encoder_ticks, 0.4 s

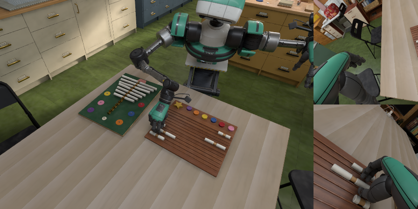R joints 77 41 -65 98 30 -80 69, 653 -175 28, 9 -1 -100, 95 -30 9, 20, tips 15 29 125, 24 64 126, 6 64 126, -10 40 66, -22 39 59. L joints 116 86 -58 119 86 -99 40, 454 367 318, 0 0 -100, -98 -18 0, 96, tips 15 12 123, 21 -106 124, 4 -106 125, -13 -107 122, -28 -104 102. Torso joints 129. Base. Camera 1214 -52 760, -69 -17 -70, -26 97 2
2925,2515,1305,3163,2392,1134,2837,20,15,29,125,24,64,126,6,64,126,-10,40,66,-22,39,59,3372,3029,1387,3399,3022,925,2504,96,15,12,123,21,-106,124,4,-106,125,-13,-107,122,-28,-104,102,129,0,0,2048

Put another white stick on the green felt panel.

2920,2512,1303,3157,2389,1138,2837,20,15,29,125,24,65,126,6,64,126,-10,40,66,-22,39,59,3372,3028,1386,3398,3021,925,2504,96,15,12,123,21,-106,124,4,-106,125,-13,-107,122,-28,-104,102,128,0,0,2048
